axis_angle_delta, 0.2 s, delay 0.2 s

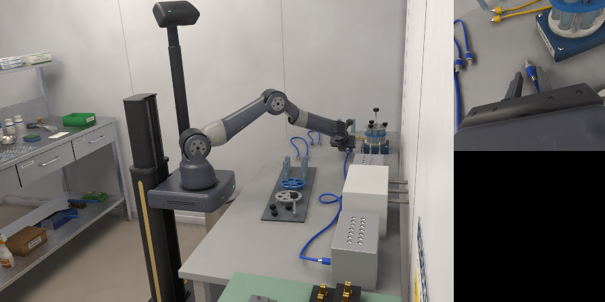R 596 551 28, 11 76 -64, 99 -14 0, 31. Base. Camera 773 -1409 692, -36 88 -31, 93 35 -9

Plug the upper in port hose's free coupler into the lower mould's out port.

position: 0.1 1.2 -1.0; rotation: 0.60 -0.78 -0.21 0.1
base: 0.0 0.0 0.0
